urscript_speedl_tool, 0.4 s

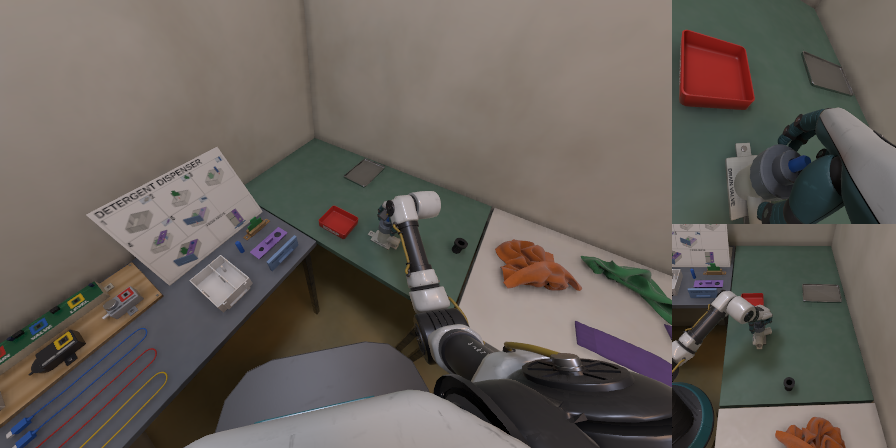R 184 624 516, -1 100 -1, -31 0 95, 64, tips 15 7 125, 23 86 125, 6 86 125, -10 40 66, -22 39 60. Base. Camera 719, 0 77 64, 100 0 0

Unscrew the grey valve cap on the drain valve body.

speedl(in_tool([0.001, 0.003, 0.001, -0.02, 0.00, 2.05]), a=5)
rq_move(84)
set_thumb([0.000, 0.000, 0.000])
set_index([0.000, 0.000, 0.000])
set_middle([0.000, 0.000, 0.000])
set_ring([0.000, 0.000, 0.000])
set_little([0.000, 0.000, 0.000])
set_base([0.000, 0.000, 0.000])
